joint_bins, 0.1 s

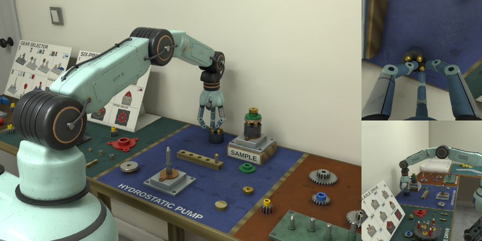R joints -2 62 46 0 64 -85, 671 26 56, 1 0 -100, 6 100 0, 18, tips 0 -17 146, 15 9 146, -14 8 146. Torso joints 283. Base. Camera -508 -736 657, 73 57 -38, 60 -80 -3

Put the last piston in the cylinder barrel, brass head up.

128 128 128 128 128 128 41 128 128 128 127 128 128 128 128 128 128 128 128 128
